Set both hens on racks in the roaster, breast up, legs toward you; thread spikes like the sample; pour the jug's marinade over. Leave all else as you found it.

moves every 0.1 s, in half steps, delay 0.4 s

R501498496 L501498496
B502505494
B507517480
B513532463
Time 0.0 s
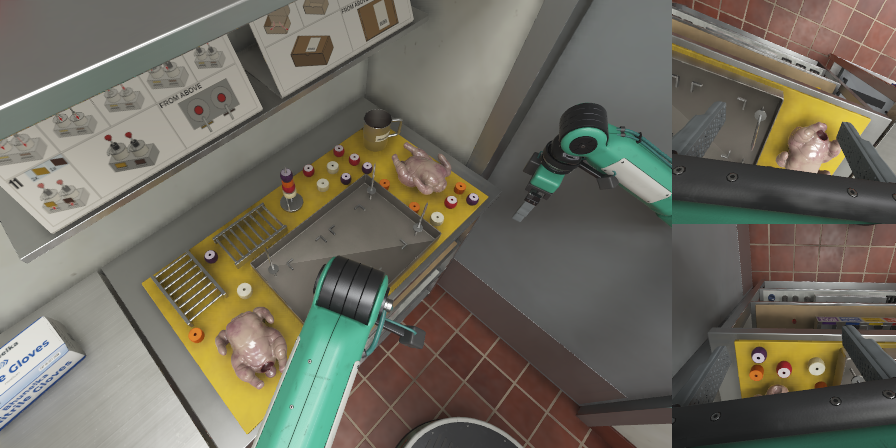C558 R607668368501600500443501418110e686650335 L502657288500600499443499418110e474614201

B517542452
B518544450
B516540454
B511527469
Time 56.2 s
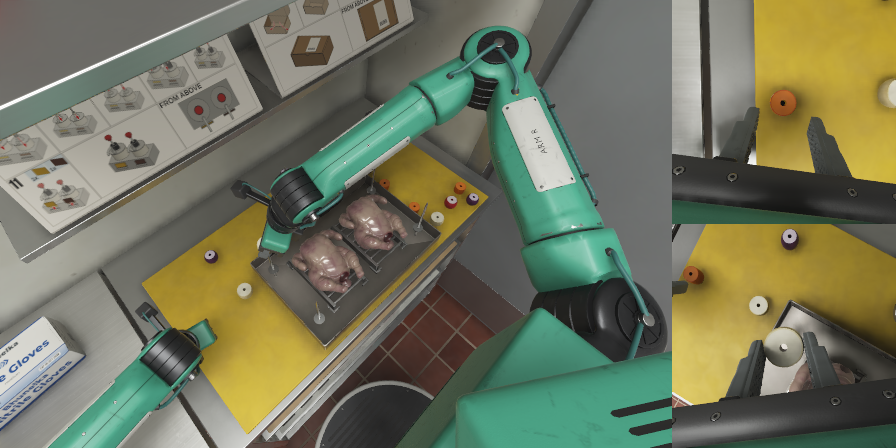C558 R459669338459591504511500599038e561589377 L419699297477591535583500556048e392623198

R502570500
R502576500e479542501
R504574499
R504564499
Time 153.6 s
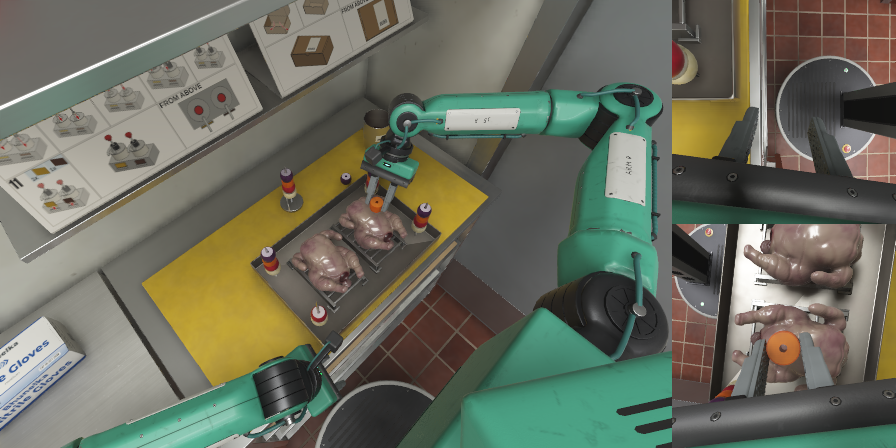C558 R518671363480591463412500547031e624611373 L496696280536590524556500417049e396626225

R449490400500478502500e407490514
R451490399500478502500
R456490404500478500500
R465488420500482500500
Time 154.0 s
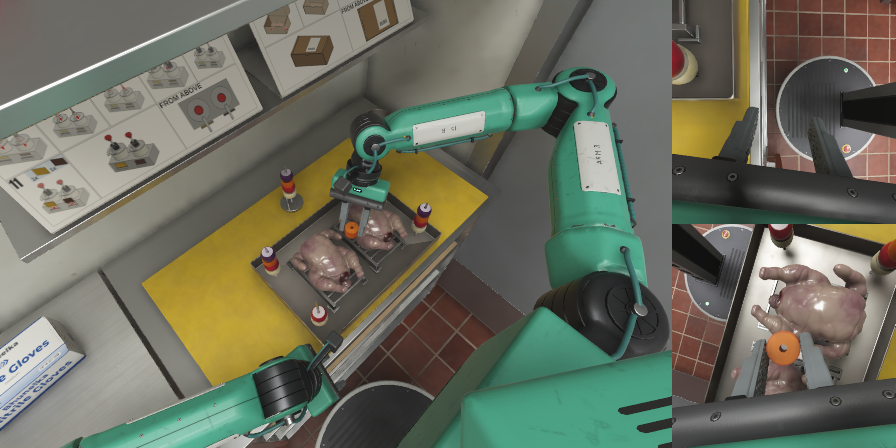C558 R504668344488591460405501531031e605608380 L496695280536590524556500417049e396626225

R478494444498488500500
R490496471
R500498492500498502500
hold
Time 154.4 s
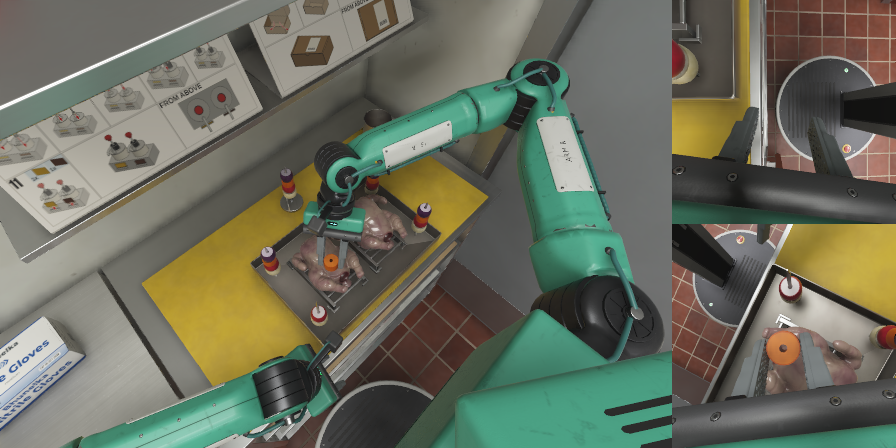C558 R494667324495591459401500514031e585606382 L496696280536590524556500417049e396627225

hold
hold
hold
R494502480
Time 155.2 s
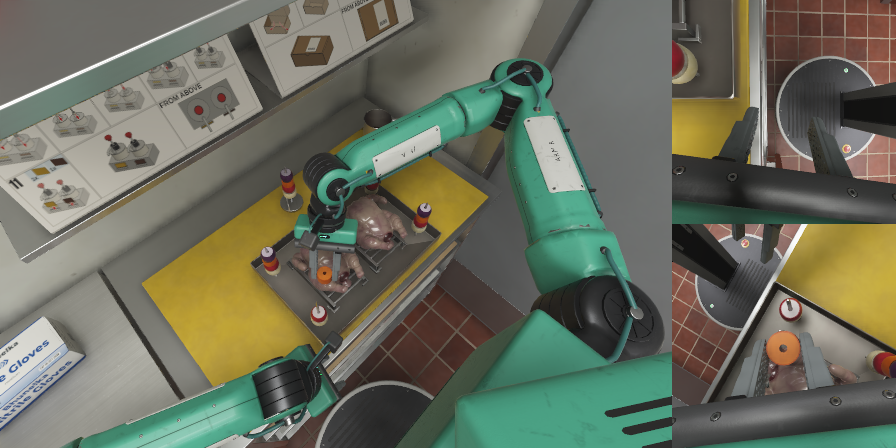C558 R492666319496591458401500511031e578606382 L496696280536590524556500417049e396627225

R497522485
R500526498
R502532500e492512498
R502548498
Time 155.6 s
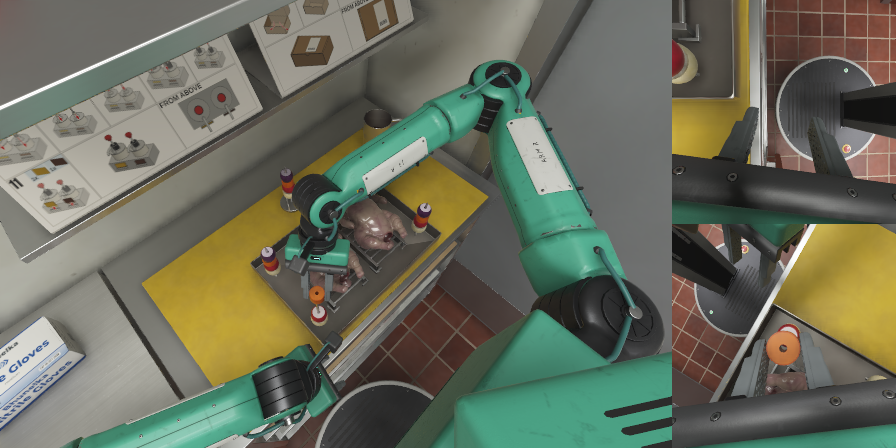C558 R488669308496591458401500510031e569606382 L496696279536590524556500417049e396627225

R500560498
R500558498
R502548500502500500511
R502526500
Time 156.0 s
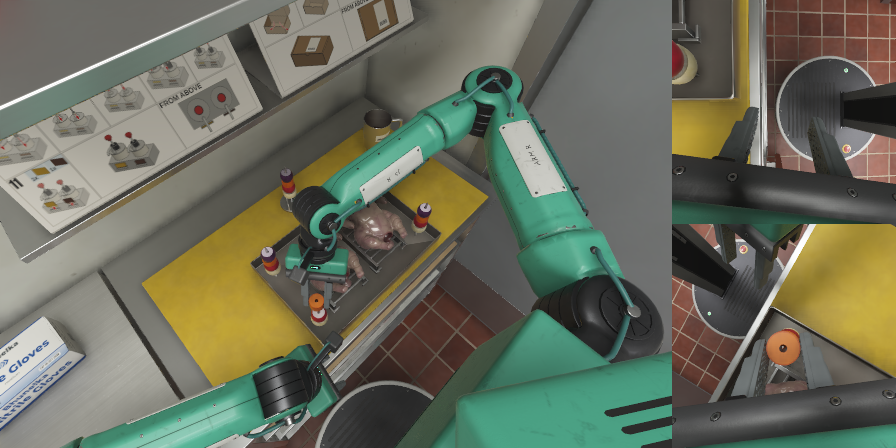C558 R488675308496591458401500510031e567609381 L496696280536590524556500417049e396627225

R502508498
hold
hold
R500498498
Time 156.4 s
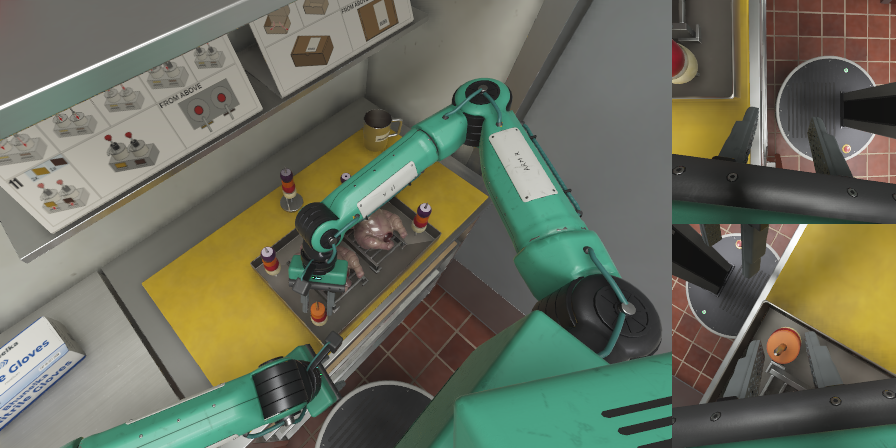C558 R488687308496591458401500510042e566615381 L496696280536590524556500417049e396627225

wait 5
R502500498
hold
hold
R502498498
hold
R502494498
R503480507
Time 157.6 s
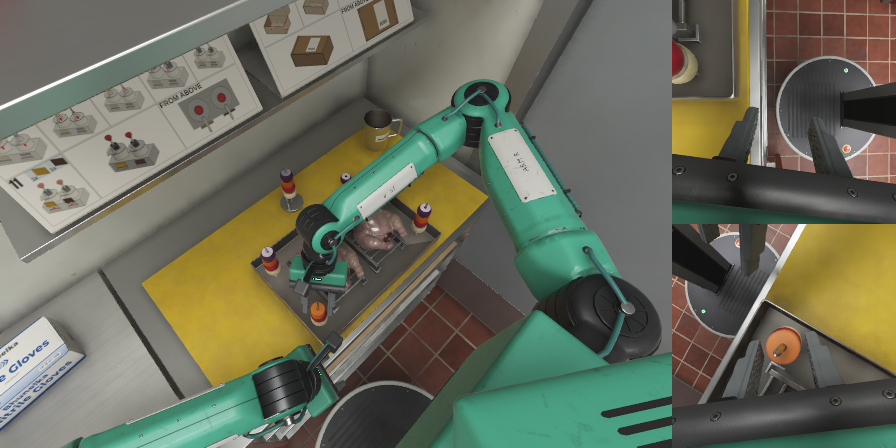C558 R488687308496591458401500510042e566616381 L496696279536590524556500417049e396627225

R502462517498502500500
R503452531498504500500e530474505
R504456546496508501500
R501476568491516502500
R500496590485522503504
R497504602481522504500
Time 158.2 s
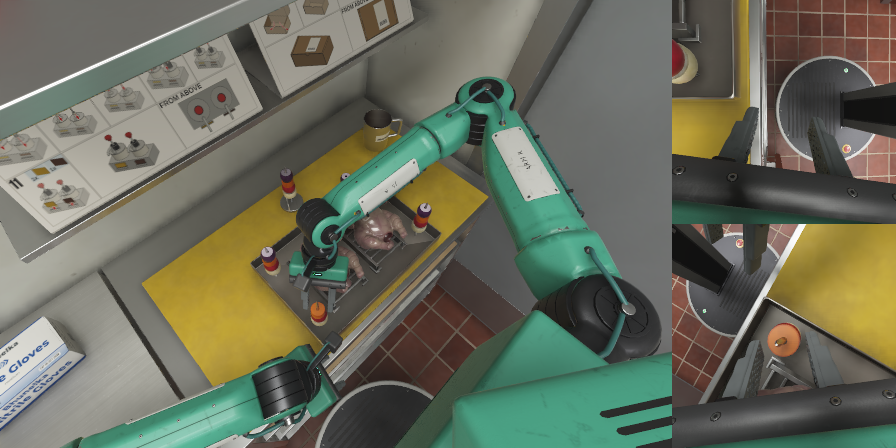C558 R489683310495591458401500511042e568614382 L496696279536590524556500417049e396627225

R497504602480520506500
R497504602480518506500
R497504602482514506504
R499510602487512505500e519516498
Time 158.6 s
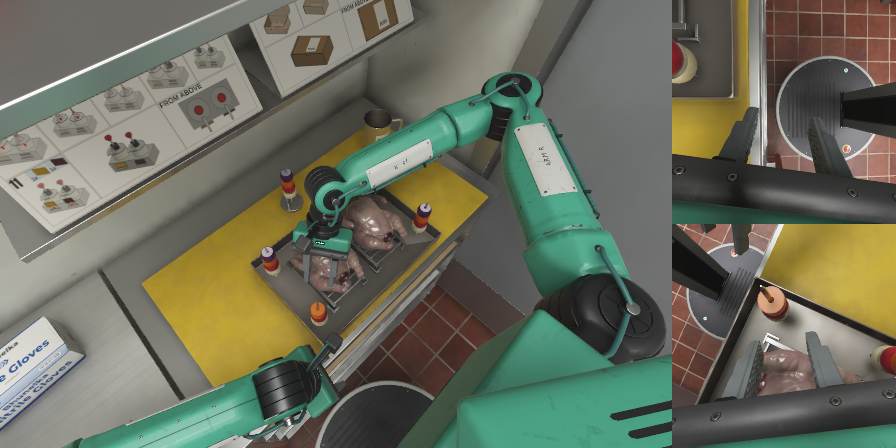C558 R489678324490588453402500521046e580613383 L496696279536590524556500417049e396627225

R502516601491510502500
R505518604
R510520601500498500500
R516524600504492499500
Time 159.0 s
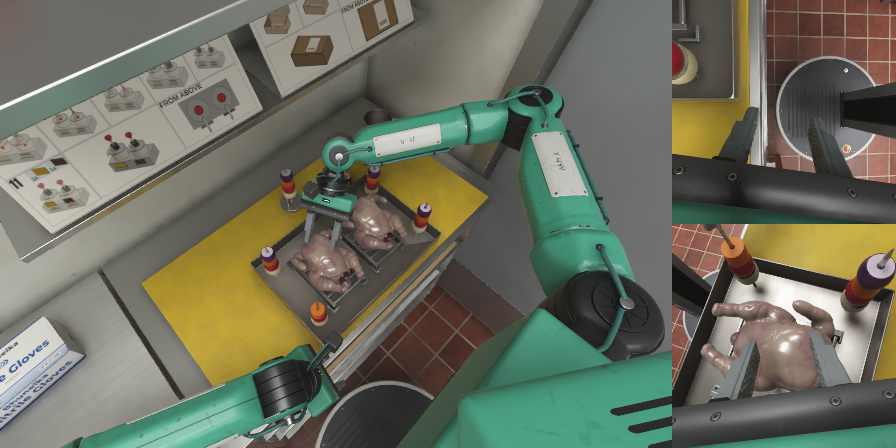C558 R488679347480579443406500534050e591619382 L496696280536590524556500417049e396627225

R521526597508484500500
R525526598511476498500e452504501
R529528599513470497500e438502502
R531530599517462496500e431504499
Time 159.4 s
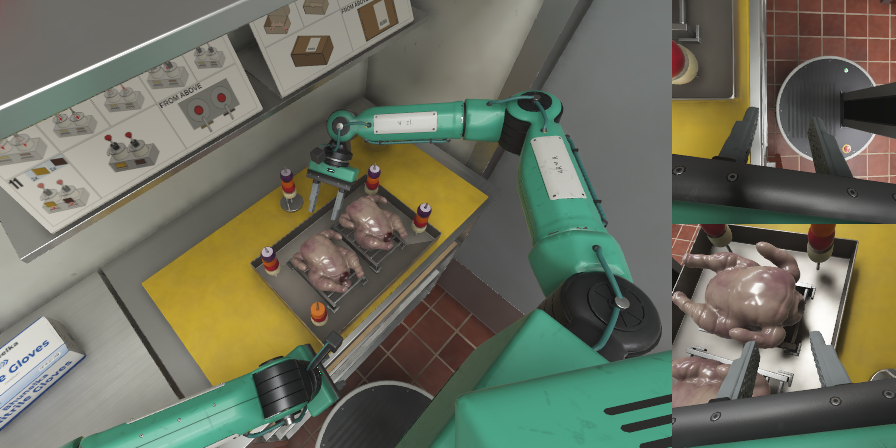C558 R489684369477577440407501537050e591622382 L496696280536590524556500417049e396627225

R531532597519458496500e423510497
R531530597521454499500e419510494
R532530595522452501500e424510491
R524524573518460500500e437510488
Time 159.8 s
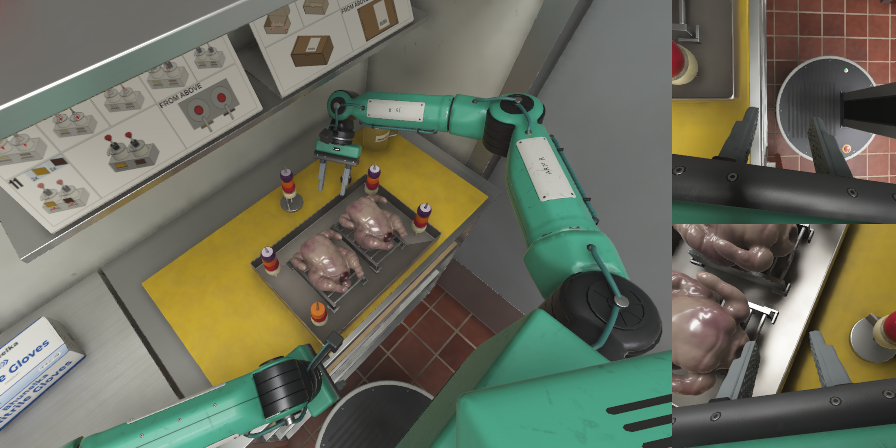C558 R494690391487580442402500522050e583624382 L496696280536590524556500417049e396627225

R517516551514472501500e451508491
R509506525508484500500
hold
hold
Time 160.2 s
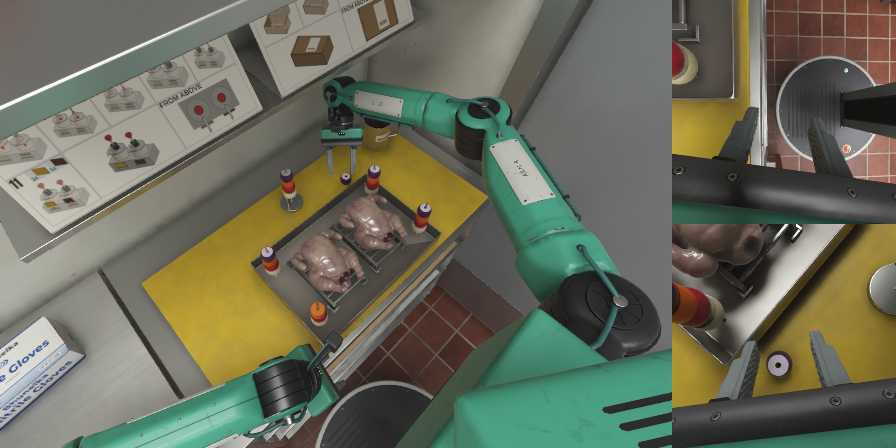C558 R501697413505588452401499490050e569625381 L496696280536590524556500417049e396627225

R501498496502500500500
hold
hold
hold
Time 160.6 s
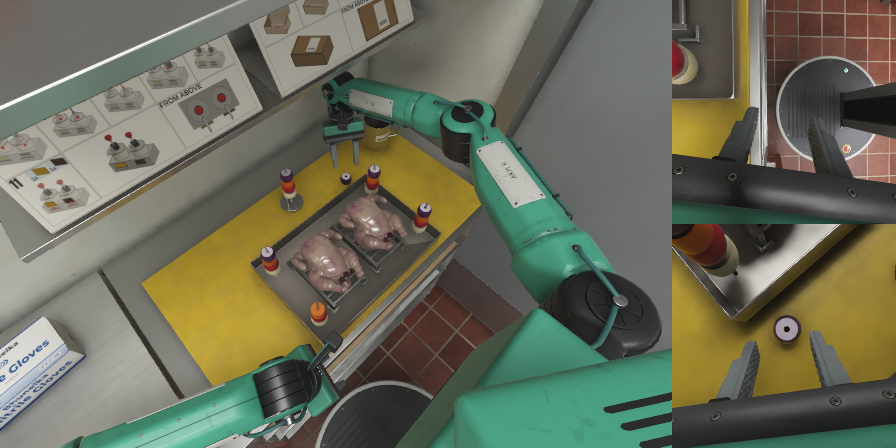C558 R504700420511590458403500476050e563626380 L496696280536590524556500417049e396627225

hold
hold
R499496496
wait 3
R500512492
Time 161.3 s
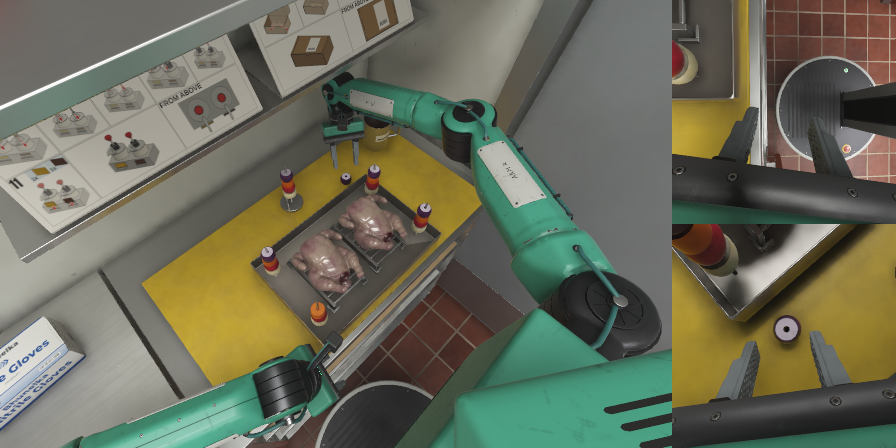C558 R504700420511590459403500476050e564626381 L496696280536590524556500417049e396627225

R499528485
R502538482
R504538482
R504530482
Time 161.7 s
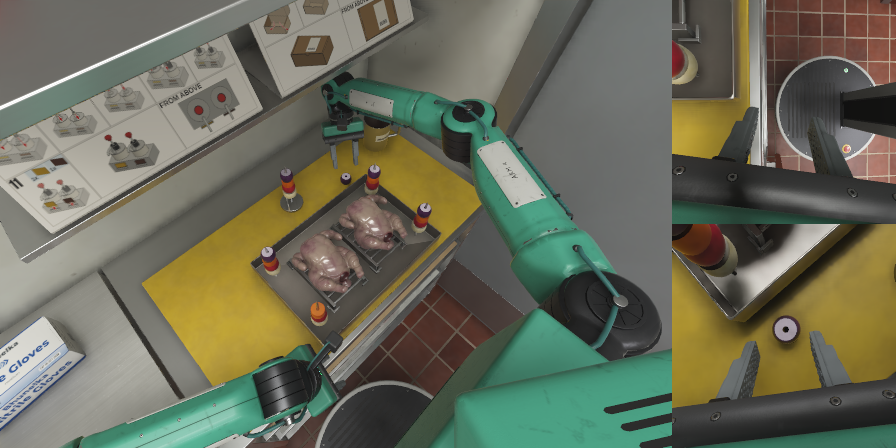C558 R503700420510590459403500476050e564626381 L496696280536590524556500417049e396627225

R504524484502500500480
R502512490
hold
hold
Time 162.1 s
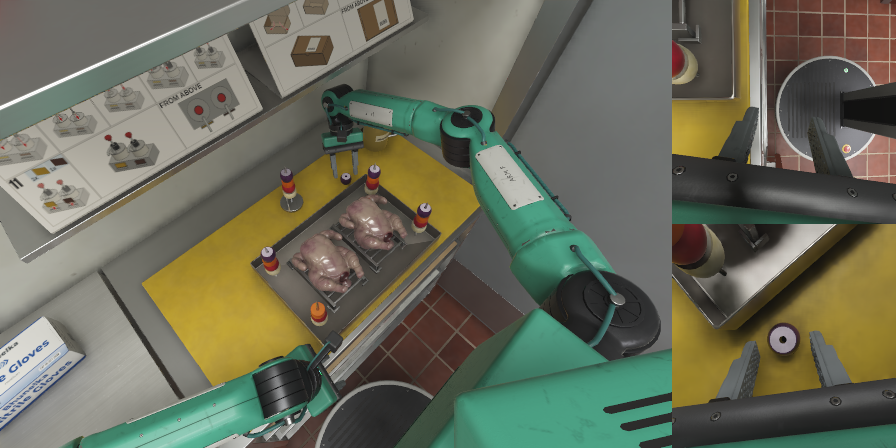C558 R503708417510590459403500476050e564629380 L496696280536590524556500417049e396627225

hold
R499484494498502500500
R495462487496504499500
R477440464486514499500
R461430438476524497500
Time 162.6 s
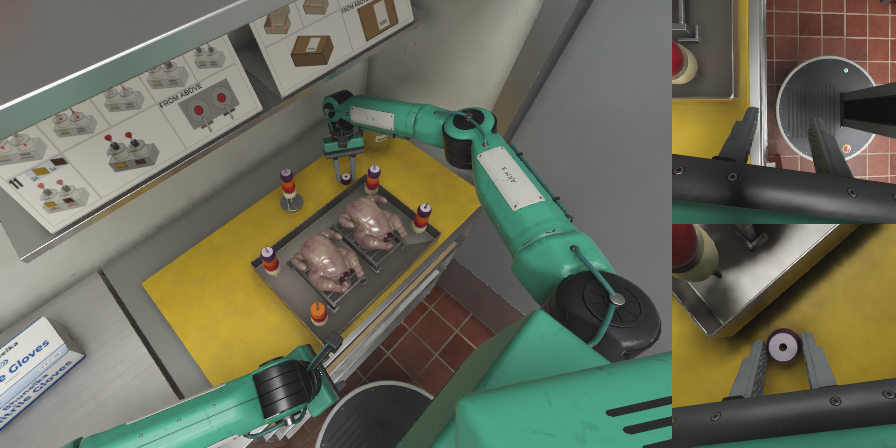C558 R504710416510591459403500476034e566630380 L496696279536590524556500417049e396627225

R458434416472530496500
R464440408472530498500e519490504
R478448401475526501500
R485454396477524501500
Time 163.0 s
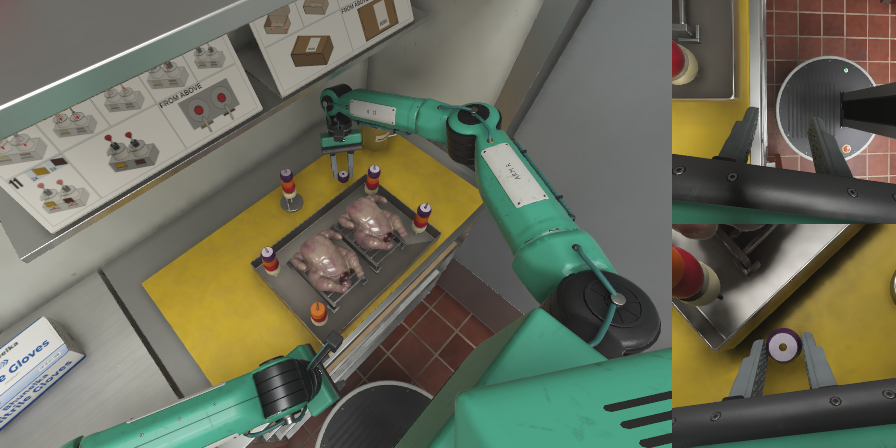C558 R501702411508588452401500483034e567628381 L496696280536590524556500417049e396627225

R491460393482520500500
R493462394485516501500
R495462394492514500500
R499462397498510502500e539486501
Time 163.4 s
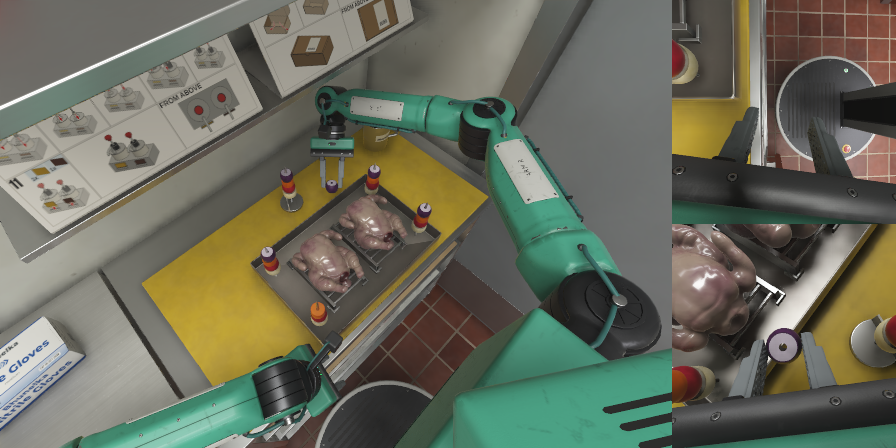C558 R494690392498578437400500504034e573625382 L496696280536590524556500417049e396627225

R500460400506502501500e529478500
R502462400511496498500e514472501
R502462400513488499500
R502464400515482499500
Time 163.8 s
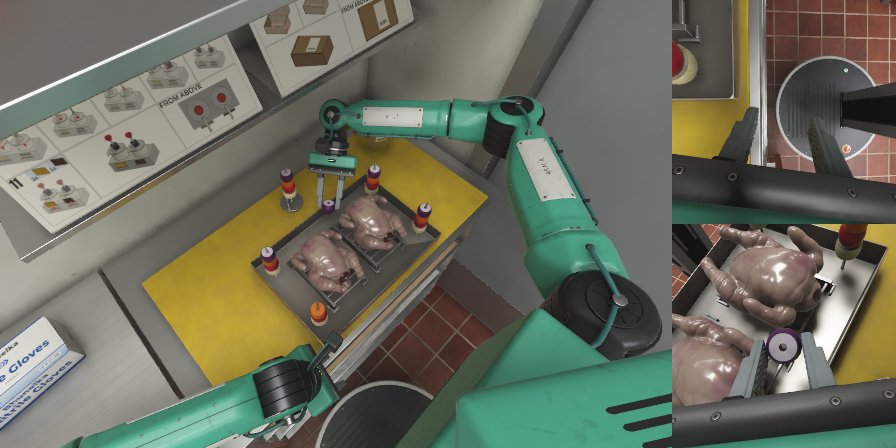C558 R492682370490572431401501515034e585625382 L496696280536590524556500417049e396627225

R498466399516476500500
R496470401519472498500
R491470404522468501500
R490472409524466503500e421462494
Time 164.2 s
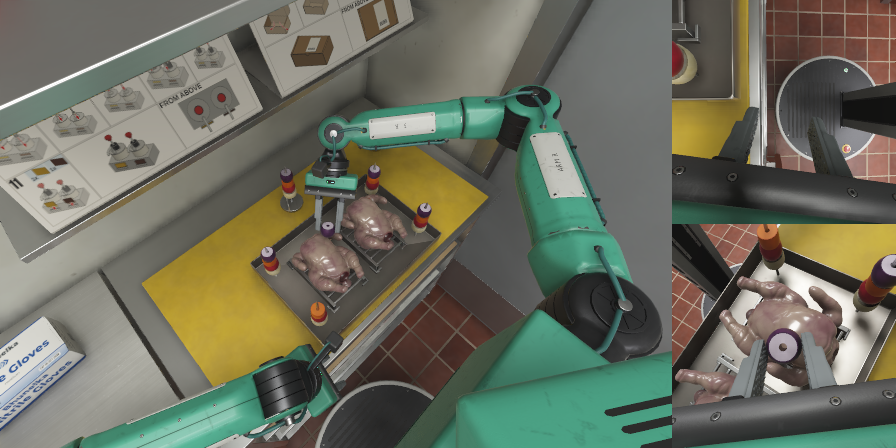C558 R493674349493577437401500510034e589619382 L496696280536590524556500417049e396627225

R490478428520472502500
R491484449516478502500
R498490475508488502500
R502496492
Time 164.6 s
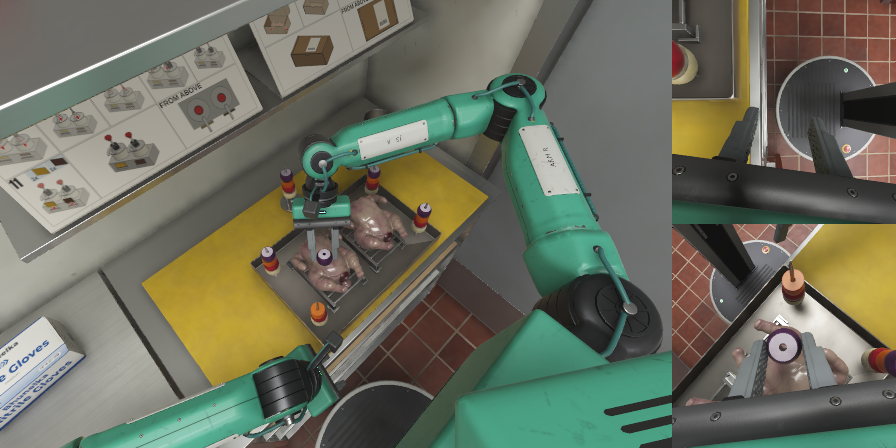C558 R491668329505586450401500489034e579613383 L496696280536590524556500417049e396627225

hold
hold
hold
hold
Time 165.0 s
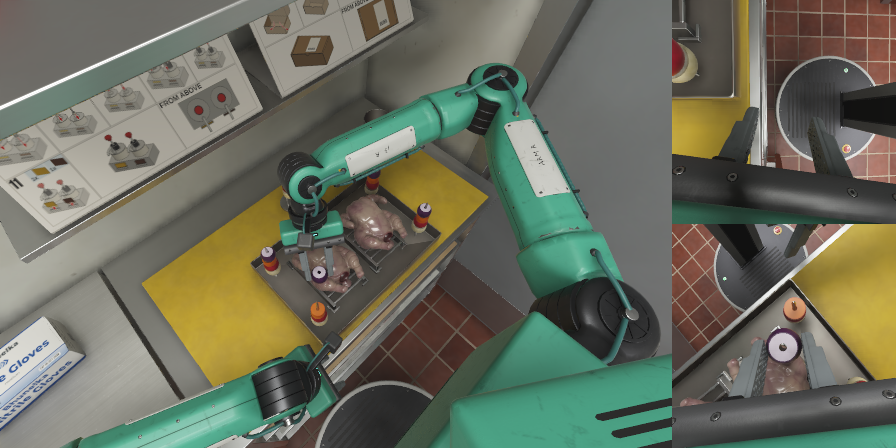C558 R490666320510591459403500476034e568607381 L496696279536590524556500417049e396627225

R498500475
R496504454
R494512443
R494516445
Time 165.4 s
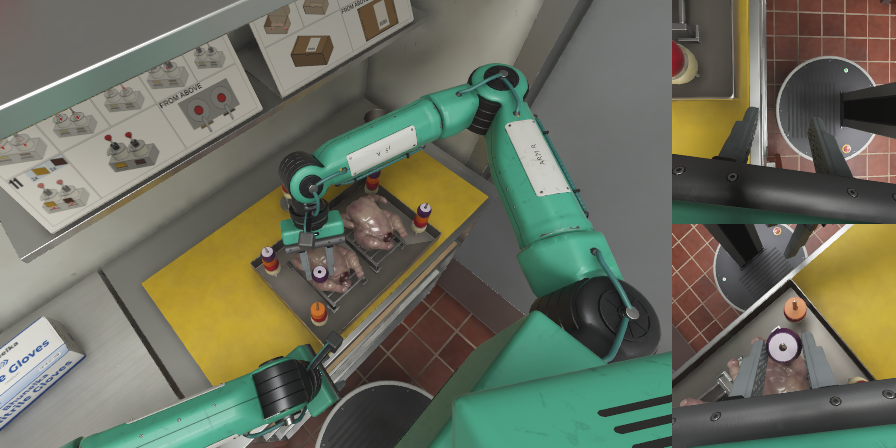C558 R490666320510591459403500476034e569608381 L496696280536590524556500417049e396627225

R496520462
R499526485
R502534498
R502538500
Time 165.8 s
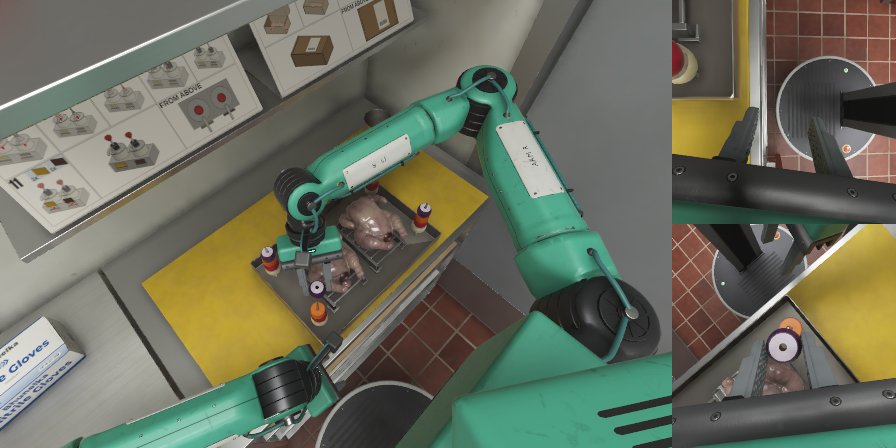C558 R489668311510591459403500476034e564608381 L496696279536590524556500417049e396627225

R500544498e492520498
R500544498502500500511e490514498
R502528498
R502510498
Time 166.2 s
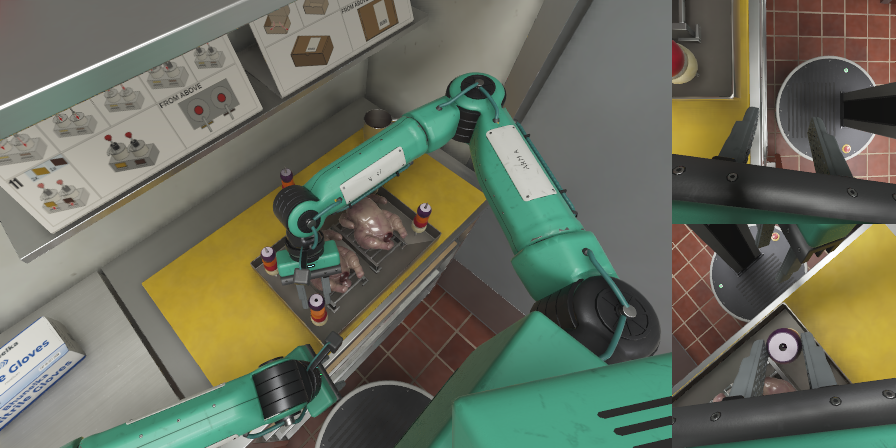C558 R488674308510590459403500476034e560611380 L496696280536590524556500417049e396627225

hold
hold
hold
hold
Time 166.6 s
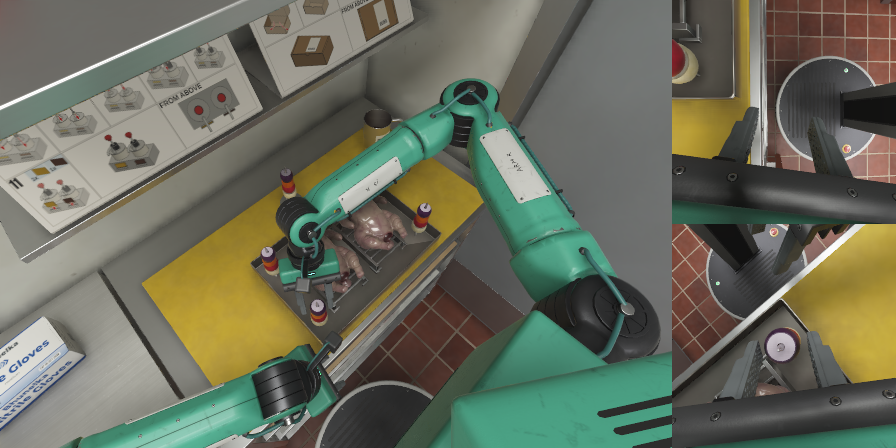C558 R488681308510591459403500476045e559614380 L496696279536590524556500417049e396627225

hold
hold
R502498500
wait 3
R499482512
R497466530500502500500
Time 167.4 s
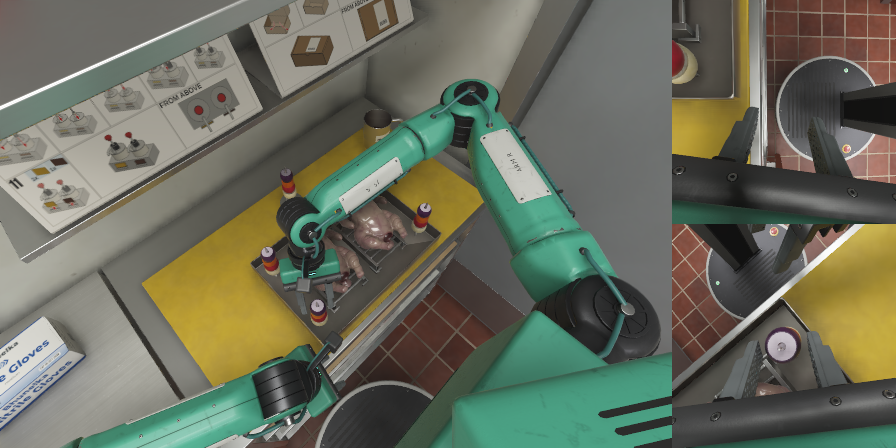C558 R488681308510591459403500476045e560615380 L496696279536590524556500417049e396627225

R502458554498512500500
R513460571498524500503
R527470588498536500500
R537482599496546499515
R540488602496552501500e615496500
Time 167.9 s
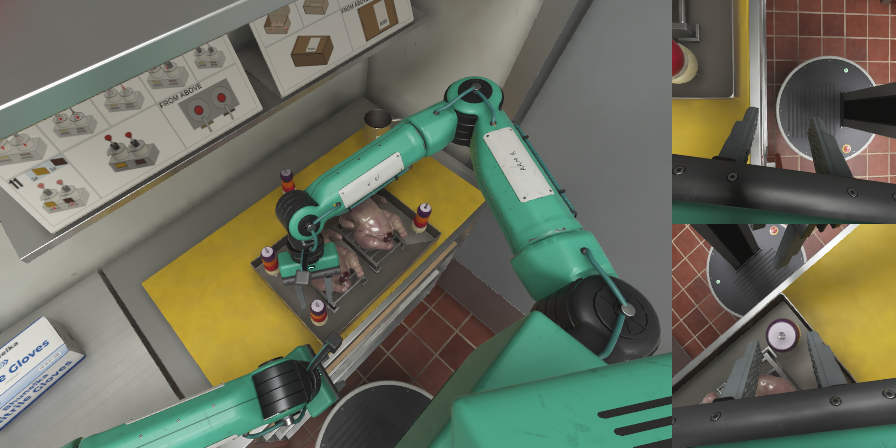C558 R488678311510591459403500476045e562613381 L496696279536590524556500417049e396627225

R540488603496552501514
R541486606496552501500
R540486603496552501514
R540488603498552502500e582502482
